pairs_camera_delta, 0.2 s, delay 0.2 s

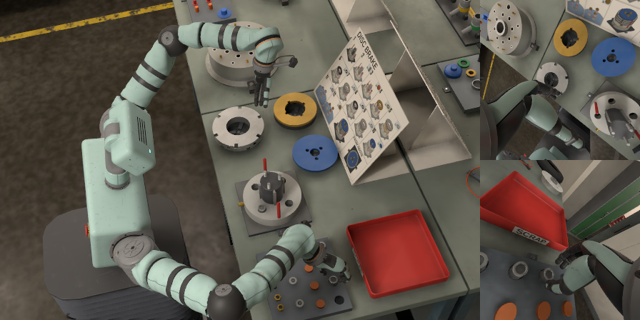R 259 318 1735, 7 59 81, 95 20 -23, 34, tips 12 16 104, 17 62 105, 3 62 105. L 67 -167 1854, -5 99 14, 14 14 -98, 81, tips 13 10 103, 18 -89 104, 3 -90 105. Base. Camera 2545, -7 -59 -80

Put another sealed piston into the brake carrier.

R: position x=+3 y=+4 z=+3 rotation rx=-0.1 ry=-0.3 rz=-0.3 grip=+1 thumb thumb_x=+0 thumb_y=+0 thumb_z=+0 index index_x=+0 index_y=+0 index_z=+0 middle middle_x=+0 middle_y=+0 middle_z=+0 | L: position x=+0 y=+0 z=+0 thumb thumb_x=+0 thumb_y=+0 thumb_z=+0 index index_x=+0 index_y=+0 index_z=+0 middle middle_x=+0 middle_y=+0 middle_z=+0 | base forward=+0 left=+0 turn_left=+0.0
